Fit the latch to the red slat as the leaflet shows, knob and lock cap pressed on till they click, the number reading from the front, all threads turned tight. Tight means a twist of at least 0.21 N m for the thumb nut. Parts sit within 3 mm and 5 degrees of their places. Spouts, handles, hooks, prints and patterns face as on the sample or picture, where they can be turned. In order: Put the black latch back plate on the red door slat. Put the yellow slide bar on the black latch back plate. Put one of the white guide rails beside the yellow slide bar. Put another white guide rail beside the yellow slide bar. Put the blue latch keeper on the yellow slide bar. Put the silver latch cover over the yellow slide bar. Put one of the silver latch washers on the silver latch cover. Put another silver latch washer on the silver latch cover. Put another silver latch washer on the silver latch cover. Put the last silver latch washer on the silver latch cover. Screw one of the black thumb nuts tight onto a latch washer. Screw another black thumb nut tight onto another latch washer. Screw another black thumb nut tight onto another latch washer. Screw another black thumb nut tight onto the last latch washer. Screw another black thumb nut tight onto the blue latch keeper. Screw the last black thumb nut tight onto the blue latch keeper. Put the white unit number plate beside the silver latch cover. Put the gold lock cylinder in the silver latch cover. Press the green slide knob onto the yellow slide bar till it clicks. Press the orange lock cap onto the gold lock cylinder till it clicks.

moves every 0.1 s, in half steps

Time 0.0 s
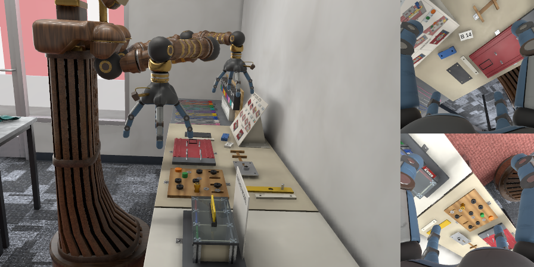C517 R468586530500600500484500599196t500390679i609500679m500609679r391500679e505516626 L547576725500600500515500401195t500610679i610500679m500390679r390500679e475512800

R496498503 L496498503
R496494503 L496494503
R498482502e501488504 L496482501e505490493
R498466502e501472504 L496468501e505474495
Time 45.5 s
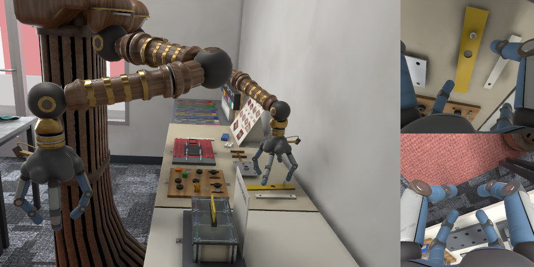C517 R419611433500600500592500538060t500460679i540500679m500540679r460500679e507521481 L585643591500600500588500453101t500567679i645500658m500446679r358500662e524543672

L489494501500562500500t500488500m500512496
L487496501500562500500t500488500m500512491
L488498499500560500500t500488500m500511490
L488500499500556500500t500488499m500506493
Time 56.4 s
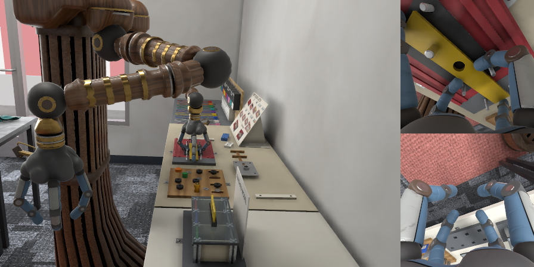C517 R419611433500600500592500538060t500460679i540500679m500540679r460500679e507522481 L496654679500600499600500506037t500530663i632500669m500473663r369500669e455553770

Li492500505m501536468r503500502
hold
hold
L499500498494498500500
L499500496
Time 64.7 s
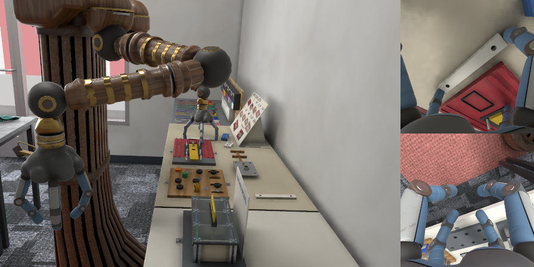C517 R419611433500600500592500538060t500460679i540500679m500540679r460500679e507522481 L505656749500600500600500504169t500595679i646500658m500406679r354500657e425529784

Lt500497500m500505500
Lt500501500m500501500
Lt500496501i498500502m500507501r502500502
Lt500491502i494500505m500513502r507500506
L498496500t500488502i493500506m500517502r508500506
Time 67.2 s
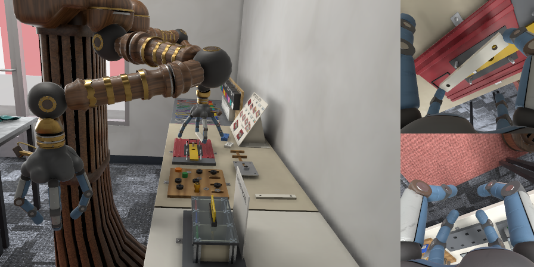C517 R419611433500600500592500538060t500460679i540500679m500540679r460500679e507522481 L505636695500600501520501402164t500594679i621500675m500410679r384500677e464511775

L498512458498528500500
L498520475500520500500
L497526489500514500500
L499524498498508500500
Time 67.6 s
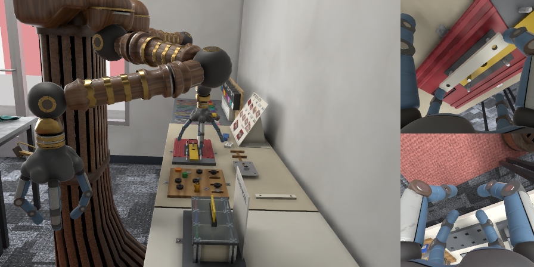C517 R419611433500600500592500538060t500460679i540500679m500540679r460500679e507522481 L505641690500600501505501400164t500594679i621500676m500410679r384499677e471514771

L498512501498504500500
hold
hold
L499504504500498500500
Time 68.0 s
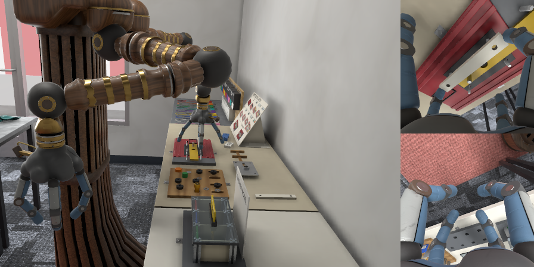C517 R419611433500600500592500538060t500460679i540500679m500540679r460500679e507522481 L505642690500600500504500400164t500594679i621500676m500410679r384500677e471515771

L499508504502498499500
L499510504
L500510502
L498512501
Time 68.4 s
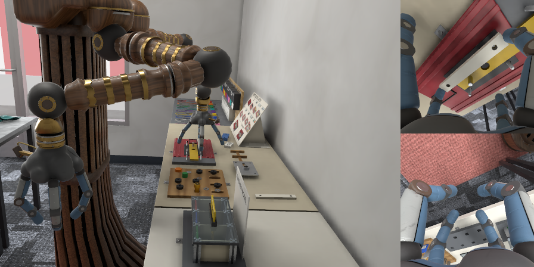C517 R419611433500600500592500538060t500460679i540500679m500540679r460500679e507522481 L505644690500600501505501400164t500594679i621500676m500410679r384500677e471517771

L498516501
L498518501
L498518500
L498518500
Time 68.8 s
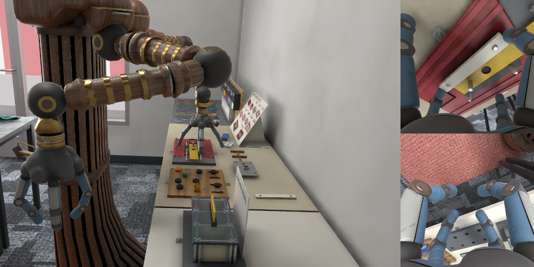C517 R419611433500600500592500538060t500460679i540500679m500540679r460500679e507522481 L505649690500600501505501400164t500594679i621500676m500410679r384500677e472520770

L498516501
L498512501
L498508501
L498504501
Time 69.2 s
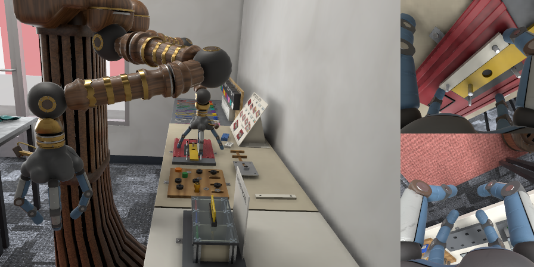C517 R419611433500600500592500538060t500460679i540500679m500540679r460500679e507522481 L505651690500600501505501400164t500594679i621500676m500410679r384500677e472523770

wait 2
Lt500494501m500509501
Lt500500499m500500501
Lt500501500m500499500
Lt500501500m500499500
Lt500502501m500499500
Lt500503501m500498500
Lt500503501m500496500
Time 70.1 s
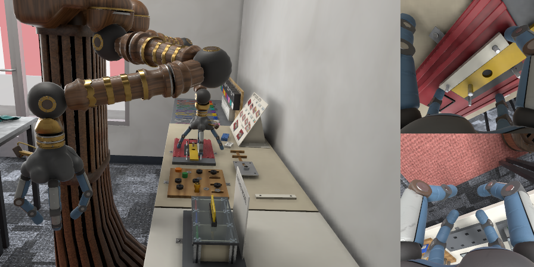C517 R419611433500600500592500538060t500460679i540500679m500540679r460500679e507522481 L505651691500600501505501400172t500598679i621500676m500407679r384500677e472523770

L500498502t500503500i510500494m500492500r488500494
Lt500503500i517500489r483500491
Lt500501499i518500487r483500490
L498496500i513500491m500498499r484500489
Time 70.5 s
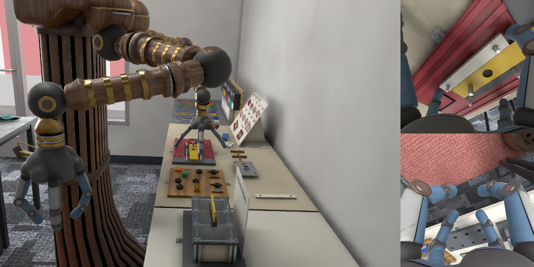C517 R419611433500600500592500538060t500460679i540500679m500540679r460500679e507522481 L505651691500600501505501400182t500601679i635500666m500399679r369500669e472523770

L498484500i510500492r487500491
L500470498t500501500r490500493
L510466484i504500497r495500495
L521468466
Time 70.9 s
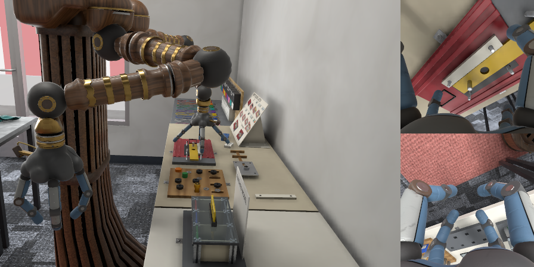C517 R419611433500600500592500538060t500460679i540500679m500540679r460500679e507522481 L507645688501600501505501400183t500602679i646500658m500398679r356500659e473519769

L535476445r498500498
L547484427i501500499
L558492410
L565496401
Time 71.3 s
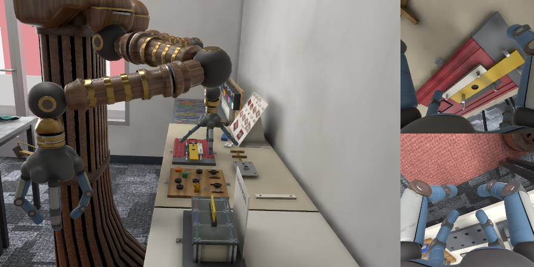C517 R419611433500600500592500538060t500460679i540500679m500540679r460500679e507522481 L519642670500600501505501400184t500602679i644500659m500398679r354500657e488521759

L566498397
L566498397
L566498397e570528411
L565496399e563528409
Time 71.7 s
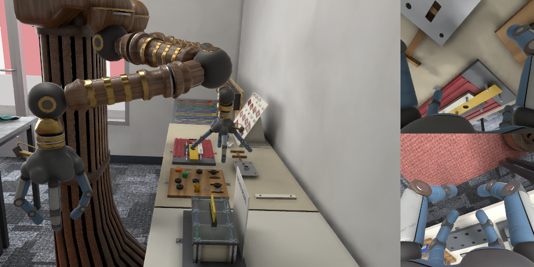C517 R419611433500600500592500538060t500460679i540500679m500540679r460500679e507522481 L534642647500600502505502400184t500602679i644500659m500398679r354500657e505527740

L567496399
L567498399499504498500
L564498403499518498500
L562498404498536500500
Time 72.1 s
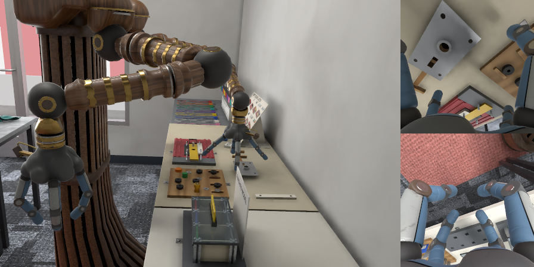C517 R419611433500600500592500538060t500460679i540500679m500540679r460500679e507522481 L549642625499600502495502400184t500602679i644500659m500398679r354500657e517531718

L561496408498552500500
L558496412499560498500
L557496413497564497500
L557498415497566497500
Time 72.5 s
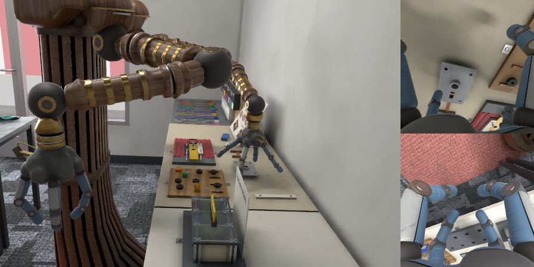C517 R419611433500600500592500538060t500460679i540500679m500540679r460500679e507521481 L562641604499600501451500413184t500602679i644500659m500398679r354500657e524531696

L556498417499568498500
L554496417499568498500
L554496417499568498500
L556498417499566498500
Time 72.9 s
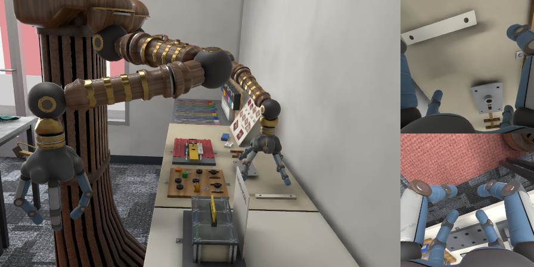C517 R419611433500600500592500538060t500460679i540500679m500540679r460500679e507521481 L575641585499600501414500449184t500602679i644500659m500398679r354500657e526533673

L553502421499560498500
L547508429499552498500
L539516444499540498500
L526524461499530498500
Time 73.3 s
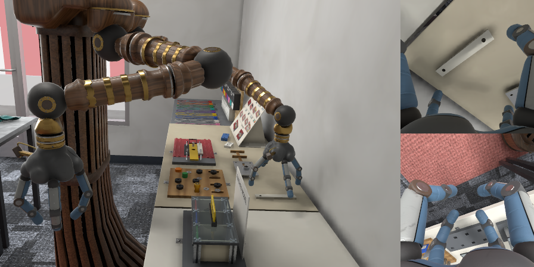C517 R419611433500600500592500538060t500460679i540500679m500540679r460500679e507521481 L585644570499600500401499484184t500602679i644500659m500398679r354500657e523538649

L515530483499520498500
L505530497499512496500
L501516504
hold
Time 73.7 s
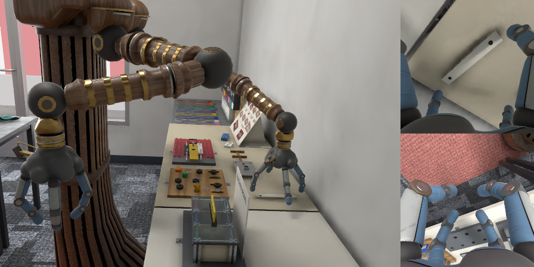C517 R419611433500600500592500538060t500460679i540500679m500540679r460500679e507521481 L586649568500600500400500492184t500602679i644500659m500398679r354500657e519542641

L497498503
L495498503500500500500
hold
hold
hold
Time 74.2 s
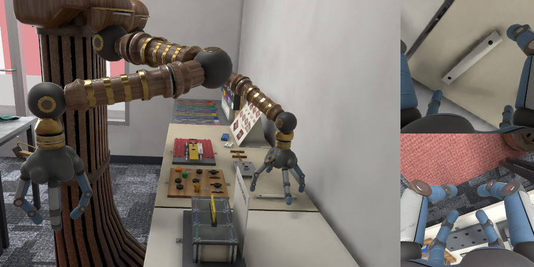C517 R419611433500600500592500538060t500460679i540500679m500540679r460500679e507521481 L586649569500600500400500492184t500602679i644500659m500398679r354500657e519542641

hold
hold
L495496503
hold
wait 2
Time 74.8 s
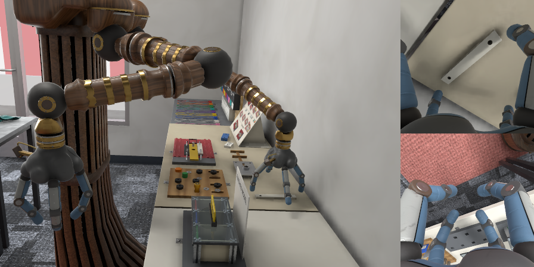C517 R419611433500600500592500538060t500460679i540500679m500540679r460500679e507521481 L586649569500600500400500492184t500602679i644500659m500398679r354500657e520542642

L496502501
L494510500
L494516500
L496520501
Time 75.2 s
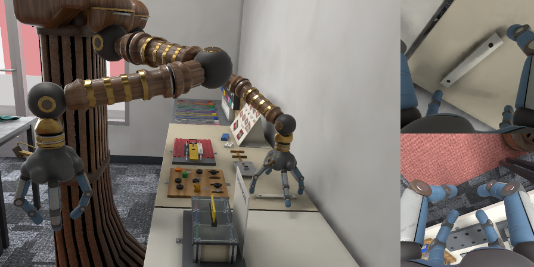C517 R419611433500600500592500538060t500460679i540500679m500540679r460500679e507521481 L586652568500600500400500492184t500602679i644500659m500398679r354500657e519544640

L497518503
L497512503
L497508503
L495506503
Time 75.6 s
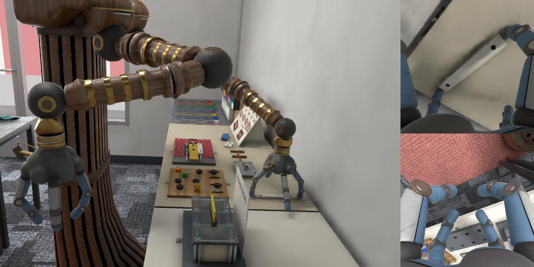C517 R419611433500600500592500538060t500460679i540500679m500540679r460500679e507521481 L586656568500600500400500492184t500602679i644500659m500398679r354500657e517546638

L495502503
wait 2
Lt500497500m500504500
Lt500495500m500506500
Lm500506500
Lt500497500m500506500
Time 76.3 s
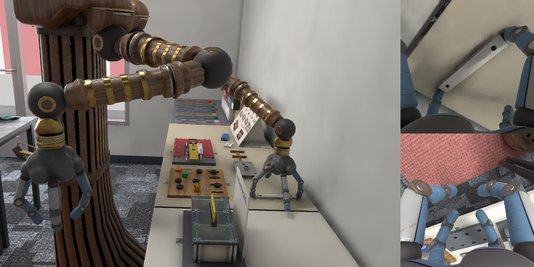C517 R419611433500600500592500538060t500460679i540500679m500540679r460500679e507521481 L586656568500600500400500492174t500597679i644500659m500404679r354500657e517547638

Lt500498500m500506500
Lt500498500m500506500
Lt500497500m500506501
Lt500499500m500504501
Lt500495501i499500500m500510501r504500504
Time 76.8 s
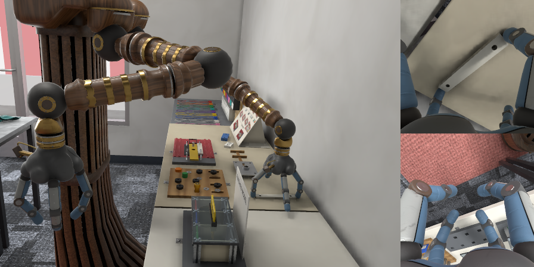C517 R419611433500600500592500538060t500460679i540500679m500540679r460500679e507521481 L586656568500600500400500492167t500595679i644500659m500408678r354500657e517546638

Lt500490502i495500504m500517502r507500506
Lt500489502i492500507m500518502r508500506
L495490503t500487501i493500505m500519501r508500506
L495484503i495500504r508500506
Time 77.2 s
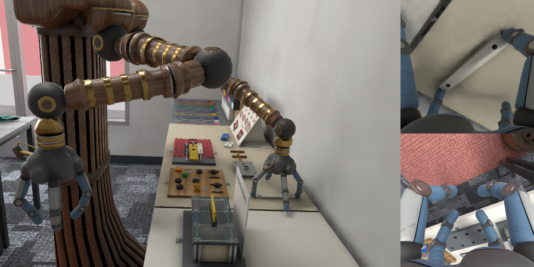C517 R419611433500600500592500538060t500460679i540500679m500540679r460500679e507521481 L586655568500600500400500492164t500595679i635500667m500410679r362500664e517546638

L497478503i495500503r508500505
L495476505i493500504r508500505
L492470508500498500500r508500505
L485466517500494500500i493500504r508500505
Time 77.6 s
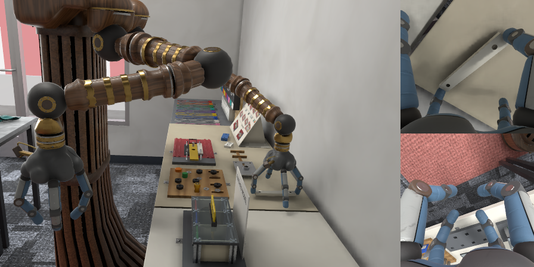C517 R419611433500600500592500538060t500460679i540500679m500540679r460500679e507521481 L585651569500600500400500491164t500594679i627500672m500410679r372500671e520543642

L473468532500490500500i493500504r509500505
L461472548500486500500r508500504
L449478563498482501500
L440484573500478502500i497500501r505500502
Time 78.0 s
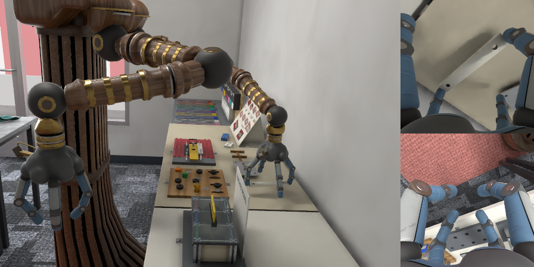C517 R419611433500600500592500538060t500460679i540500679m500540679r460500679e507521481 L578645578501600500402501481164t500595679i621500675m500411679r382500676e525537662

L436488581500476502500
L434488580500474502500e502490598
L432490582501472502500i497500501e497492592
L432492582501470502500e492490587
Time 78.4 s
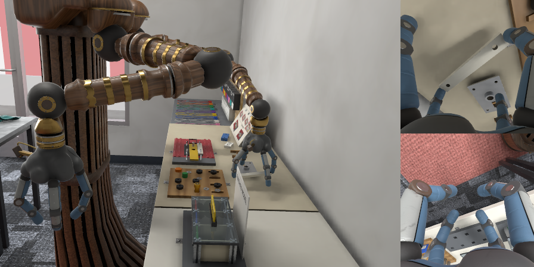C517 R419611433500600500592500538060t500460679i540500679m500540679r460500679e507522481 L563643595501600500408501462164t500595679i618500676m500411679r385500677e526532685

L434490582500470502500e488488586
L434490582500470502500e482492588
L432490582501468502500
L432490582501468502500
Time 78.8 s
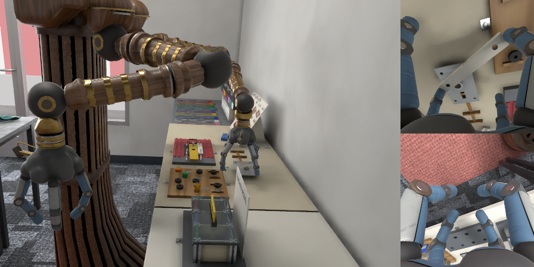C517 R419611433500600500592500538060t500460679i540500679m500540679r460500679e507521481 L549641613501600500419501441164t500595679i616500677m500411679r385500677e522529706

L432492582501468502500
L434492582500468502500
L434492582500468502500
L434490582501468502500
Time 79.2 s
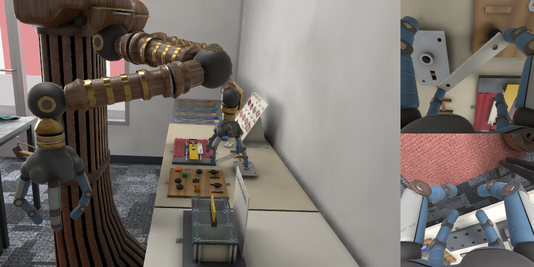C517 R419611433500600500592500538060t500460679i540500679m500540679r460500679e507521481 L534639631501600499436500423164t500595679i616500677m500411679r385499677e514527725

L434490580501468502500
L434492580501470502500
L434492582501470502500e442502580
L434490582500470502500e437498579
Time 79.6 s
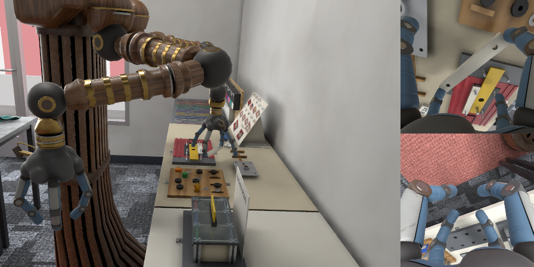C517 R419611433500600500592500538060t500460679i540500679m500540679r460500679e507522481 L520637648500600500457500410164t500595679i616500677m500411679r385500677e503526743

L432490582500470500500e434494572
L434490580502470500500e430492571
L432492580501472502500
L434492580501474502500
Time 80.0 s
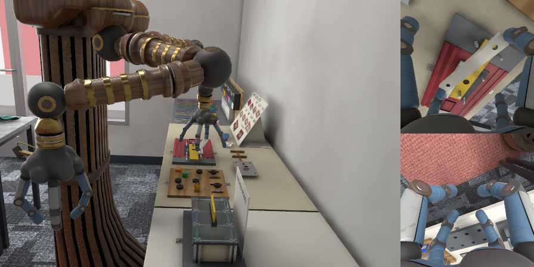C517 R419611433500600500592500538060t500460679i540500679m500540679r460500679e507522481 L506635666500600500478500402164t500595679i616500677m500411679r385499677e486524760

L434492580500474500500
L437494577500476500500
L443500568501480502500
L452508558501484502500
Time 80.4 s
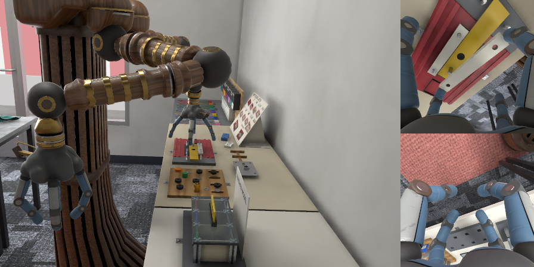C517 R419611433500600500592500538060t500460679i540500679m500540679r460500679e507522481 L492634682500600500496500400164t500595679i616500677m500411679r385500677e466521773

L466516543502488500500
L476524529502490500500
L488526515500492500500
L495526505
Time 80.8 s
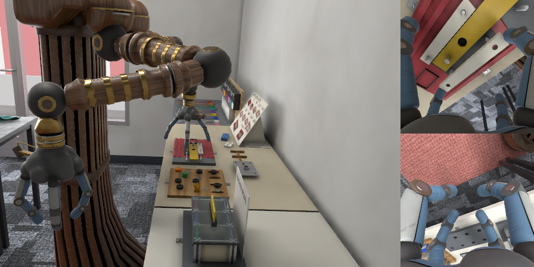C517 R419611433500600500592500538060t500460679i540500679m500540679r460500679e507522481 L487639689500600500504500400164t500595679i616500677m500411679r385500677e456522777

L496516501
hold
hold
hold
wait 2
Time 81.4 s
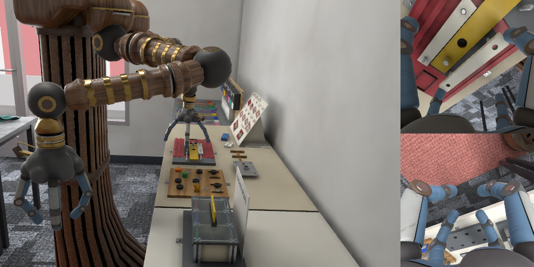C517 R419611433500600500592500538060t500460679i540500679m500540679r460500679e507522481 L487641689500600500505500400164t500595679i616500677m500411679r385499677e456524777

L502500500
hold
L498500500
hold
hold
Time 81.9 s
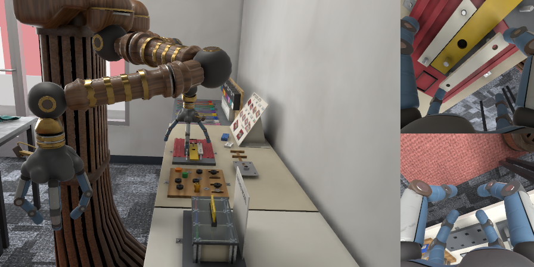C517 R419611433500600500592500538060t500460679i540500679m500540679r460500679e507522481 L487642689500600500505500400164t500595679i616500677m500411679r385499677e457524777

L499504504500498500500
L499508506502498500500
L499510504
L500510502
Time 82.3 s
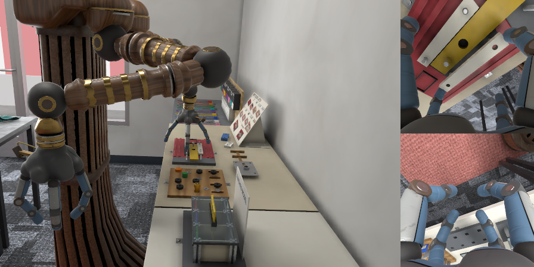C517 R419611433500600500592500538060t500460679i540500679m500540679r460500679e507522481 L487643690500600501506501400164t500595679i616500677m500411679r385499677e457526777

L498514501
L498518500
L496518499
L498518501
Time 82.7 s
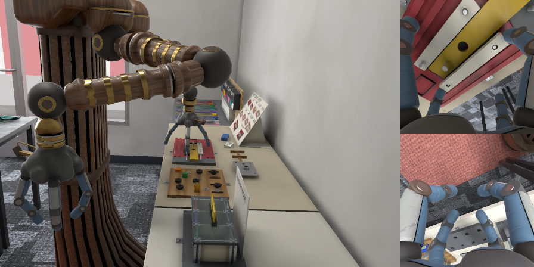C517 R419611433500600500592500538060t500460679i540500679m500540679r460500679e507522481 L487647690499600501506501400164t500595679i616500677m500411679r385500677e457528776

L500518502
L498518501
L496514501t500486502m500517501
L498510501
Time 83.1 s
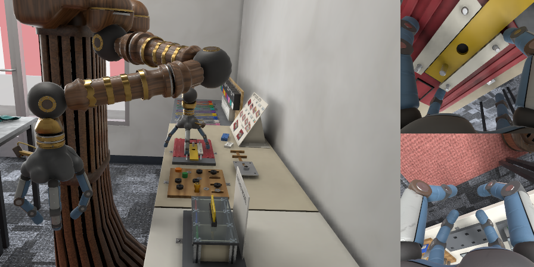C517 R419611433500600500592500538060t500460679i540500679m500540679r460500679e507522481 L487651690500600501506501400164t500595679i616500677m500411679r385500677e457531776

L500504500
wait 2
Lt500490501m501514501
Lt500497501m500505501
Lt500501500m500499500
Lt500501500m500499500
Lt500502500m500498500
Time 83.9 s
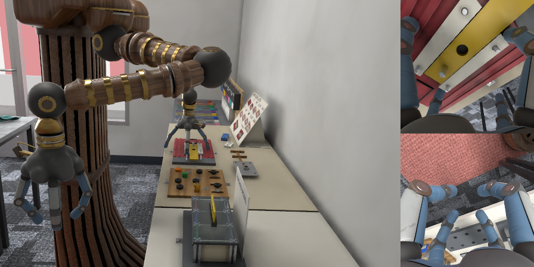C517 R419611433500600500592500538060t500460679i540500679m500540679r460500679e507522481 L487651690500600501506501400168t500596679i616500677m500408679r385499677e457532776

Lt500502500m500498500
L498498501t500506500i506500497m500494500r494500497
Lt500506500i516500491m500491500r482500491
Lt500504500i520500488r480500488
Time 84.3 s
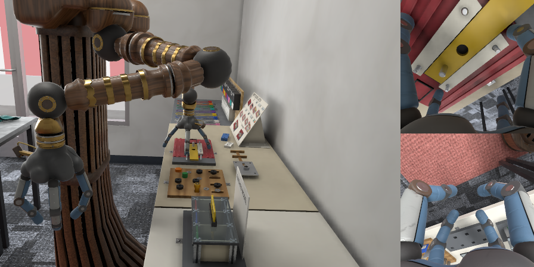C517 R419611433500600500592500538060t500460679i540500679m500540679r460500679e507522481 L487651690500600501506501400182t500603679i626500672m500400679r373500672e457531776

Li520500487r482500488
L498498501t500498500i515500490r486500490
L498490501i509500493r490500492e495498503
L498480501t500499500i505500496r494500495
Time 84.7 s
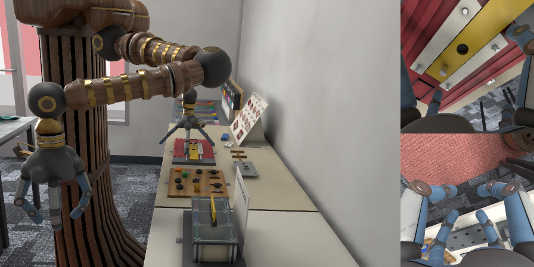C517 R419611433500600500592500538060t500460679i540500679m500540679r460500679e507522481 L487650690500600501506501400183t500601679i644500660m500398679r357500660e457531776

L498472501
L498466500
L498468500
L498474501
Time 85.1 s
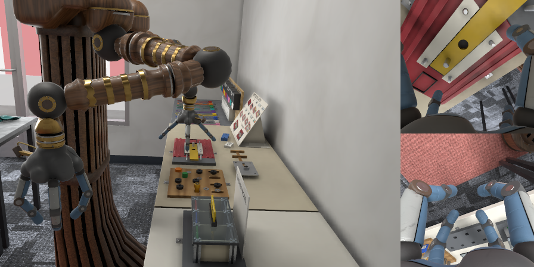C517 R419611433500600500592500538060t500460679i540500679m500540679r460500679e507522481 L487643690500600501506501400183t500601679i646500658m500398679r355500658e457526777

L498486501
hold
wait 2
Lt500502500i495500504m500499501r504500504
Lt500504500i484500511m500496500r515500511
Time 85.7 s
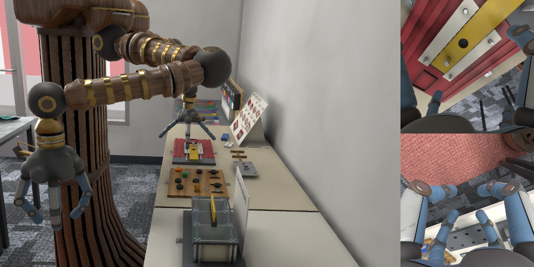C517 R419611433500600500592500538060t500460679i540500679m500540679r460500679e507522481 L487642690500600501506501400184t500602679i644500659m500398679r355500658e457525777

Lt500506500i473500517m500494500r528500517
Lt500506500i471500516m500494500r530500517
Li479500510r521500510
hold
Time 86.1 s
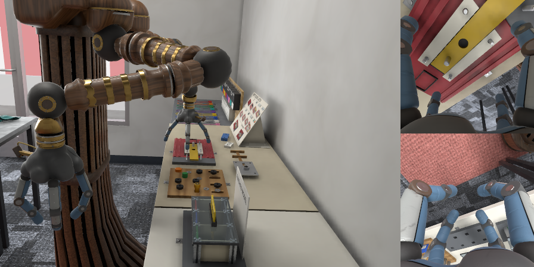C517 R419611433500600500592500538060t500460679i540500679m500540679r460500679e507522481 L487642690500600501506501400195t500609679i614500677m500390679r386500677e457525777

hold
hold
L502486507500494500500t500497500i497500500m500503500r503501500
L509474515500488500500t500492500i491500500m500508500r509501500
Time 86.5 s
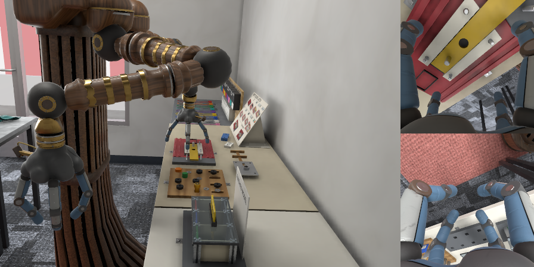C517 R419611433500600500592500538060t500460679i540500679m500540679r460500679e507522481 L488641690500600501507501400195t500609679i609500679m500391679r391500679e456524777

L521472532500476500500t500489500i488500500m500511500r512500500
L537478549499466498500t500490500i488500500m500511500r511500500
L549488566498454500500t500492500i488500500m500511500r511500500
L556496578500444500500t500495500i488500500m500511500r511500500
